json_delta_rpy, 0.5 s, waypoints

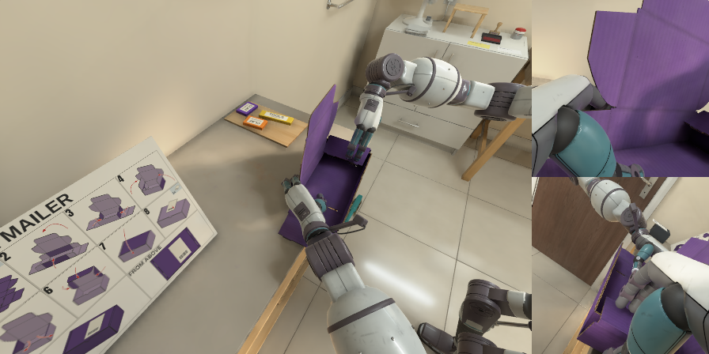R 687 -104 870, -1 16 -99, -9 98 16, 62, tips 21 18 153, 30 97 155, 6 103 154. L 746 112 826, 20 -80 -57, -93 3 -36, 55, tips 30 -23 153, 29 -100 155, 6 -96 154. Base. Camera 581 588 1416, 38 -56 -74, -82 -58 2

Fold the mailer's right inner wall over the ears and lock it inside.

{"right": {"position": {"x": 0.3, "y": 13.3, "z": -3.7}, "rotation": {"roll": 0.3, "pitch": 0.0, "yaw": 0.0}, "grip": 0.48, "thumb": {"thumb_x": 0.1, "thumb_y": 4.1, "thumb_z": 0.0}, "index": {"index_x": 0.0, "index_y": -0.4, "index_z": 0.0}, "middle": {"middle_x": 0.2, "middle_y": -0.9, "middle_z": 0.0}}, "left": {"position": {"x": 0.2, "y": -1.6, "z": -5.7}, "rotation": {"roll": 0.7, "pitch": -0.5, "yaw": -0.1}, "grip": 0.49, "thumb": {"thumb_x": -8.8, "thumb_y": 4.2, "thumb_z": 0.9}, "index": {"index_x": 0.4, "index_y": 2.4, "index_z": 0.0}, "middle": {"middle_x": 0.0, "middle_y": 0.5, "middle_z": 0.0}}, "base": {"forward": 0.0, "left": 0.1, "turn_left": 0.0}}
